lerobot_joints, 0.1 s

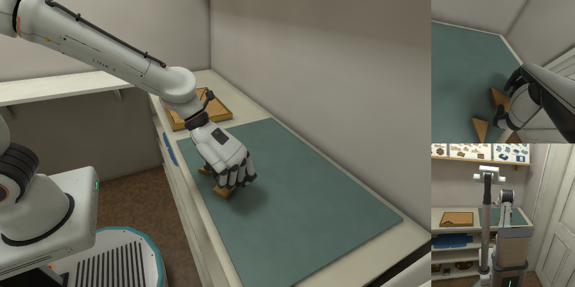R joints 5 5 119 -58 46 71, 583 -138 882, 1 1 -100, 55 -83 0, 27, tips 24 33 155, 23 100 157, 9 62 105, -14 57 94, -30 56 85. Torso joints 404. Base. Camera 398 -493 1326, 31 73 -61, 92 -39 0
{"j1.pos": 5.4, "j2.pos": 5.0, "j3.pos": 119.4, "j4.pos": -58.3, "j5.pos": 46.2, "j6.pos": 71.5, "grip.pos": 19, "thumb_x.pos": 23.7, "thumb_y.pos": 32.9, "thumb_z.pos": 154.8, "index_x.pos": 23.3, "index_y.pos": 99.8, "index_z.pos": 156.8, "middle_x.pos": 8.9, "middle_y.pos": 61.8, "middle_z.pos": 105.2, "ring_x.pos": -13.9, "ring_y.pos": 57.2, "ring_z.pos": 93.8, "little_x.pos": -30.0, "little_y.pos": 55.7, "little_z.pos": 84.8, "t1.pos": 404.1, "forward.pos": 0.0, "left.pos": 0.0, "turn_left.pos": 0.0}

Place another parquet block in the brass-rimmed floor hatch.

{"j1.pos": 5.5, "j2.pos": 5.2, "j3.pos": 119.6, "j4.pos": -58.5, "j5.pos": 45.8, "j6.pos": 71.9, "grip.pos": 20, "thumb_x.pos": 23.7, "thumb_y.pos": 33.0, "thumb_z.pos": 154.8, "index_x.pos": 23.6, "index_y.pos": 100.3, "index_z.pos": 156.8, "middle_x.pos": 8.9, "middle_y.pos": 61.7, "middle_z.pos": 105.1, "ring_x.pos": -13.9, "ring_y.pos": 57.3, "ring_z.pos": 92.9, "little_x.pos": -30.0, "little_y.pos": 55.6, "little_z.pos": 84.6, "t1.pos": 404.1, "forward.pos": 0.1, "left.pos": -0.1, "turn_left.pos": 0.0}
